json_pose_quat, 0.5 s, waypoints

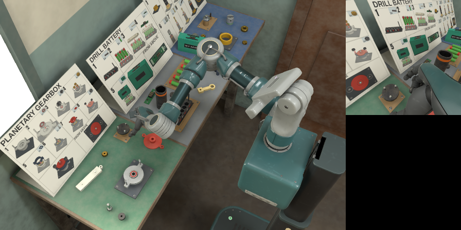R 583 2 105, 53 26 -81, 45 -89 1, 52, tips 15 1 124, 15 92 125, 6 43 74, -10 40 66, -21 39 59. Base. Camera 48 621 1265, 29 -51 -81, -88 -47 -2
{"arm": {"position": [0.583, 0.002, 0.105], "rotation": [0.069, -0.925, -0.220, -0.301], "gripper": 0.052, "thumb": [0.015, 0.001, 0.124], "index": [0.015, 0.092, 0.125], "middle": [0.006, 0.043, 0.074], "ring": [-0.010, 0.040, 0.066], "little": [-0.021, 0.039, 0.059]}, "base": [0.000, 0.000, 0.000]}

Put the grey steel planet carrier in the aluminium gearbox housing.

{"arm": {"position": [0.605, -0.003, 0.076], "rotation": [0.038, -0.935, -0.113, -0.333], "index": [0.015, 0.092, 0.126], "middle": [0.006, 0.044, 0.074]}}
